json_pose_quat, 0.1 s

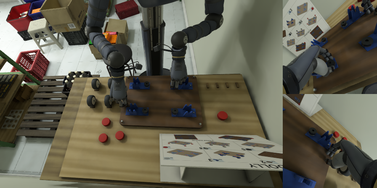R 427 -314 895, 0 0 -100, 95 -32 0, 12, tips 15 33 124, 24 61 125, 6 60 125, -10 40 66, -21 39 60. L 409 -44 904, 0 0 -100, -95 30 0, 21, tips 15 -29 124, 24 -65 125, 6 -65 124, -10 -40 63, -21 -39 57. Camera 801 -253 1548, -51 4 -86, 25 96 -11
{"right": {"position": [0.427, -0.314, 0.895], "rotation": [0.001, -0.813, -0.582, -0.002], "gripper": 0.012, "thumb": [0.015, 0.033, 0.124], "index": [0.024, 0.061, 0.125], "middle": [0.006, 0.060, 0.125], "ring": [-0.010, 0.040, 0.066], "little": [-0.021, 0.039, 0.060]}, "left": {"position": [0.409, -0.044, 0.904], "rotation": [0.001, -0.591, 0.807, -0.001], "gripper": 0.021, "thumb": [0.015, -0.029, 0.124], "index": [0.024, -0.065, 0.125], "middle": [0.006, -0.065, 0.124], "ring": [-0.010, -0.040, 0.063], "little": [-0.021, -0.039, 0.057]}}

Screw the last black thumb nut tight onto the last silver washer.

{"right": {"position": [0.426, -0.315, 0.882], "rotation": [0.000, -0.814, -0.581, 0.001], "gripper": 0.013, "thumb": [0.017, 0.032, 0.125], "index": [0.024, 0.060, 0.125], "little": [-0.020, 0.039, 0.059]}, "left": {"position": [0.413, -0.045, 0.904], "rotation": [0.001, -0.506, 0.863, -0.001], "gripper": 0.005, "thumb": [0.018, -0.056, 0.114], "index": [0.022, -0.052, 0.121], "middle": [0.005, -0.052, 0.120], "ring": [-0.010, -0.040, 0.060], "little": [-0.020, -0.039, 0.055]}}
